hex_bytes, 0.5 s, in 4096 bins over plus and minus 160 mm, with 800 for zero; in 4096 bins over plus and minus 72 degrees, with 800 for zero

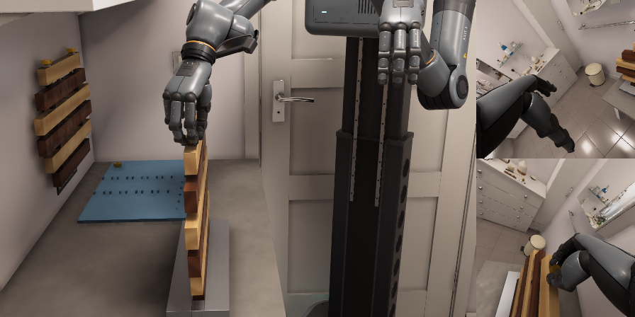R -85 274 914, 0 100 0, -41 0 -91, 18, tips 17 29 123, 25 60 124, 6 65 125, -13 40 65. L 263 163 918, 0 100 0, 23 0 97, 96, tips 17 13 122, 29 -106 123, 6 -107 125, -18 -107 121. Camera 627, -1 33 94, 100 2 0

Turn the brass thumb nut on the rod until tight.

7FB7FD80480B7FAE10FBA8028187F98007DB7F58007CF7FA7FF8017CB8007FF800800800801000800800800800800800800800800800800800
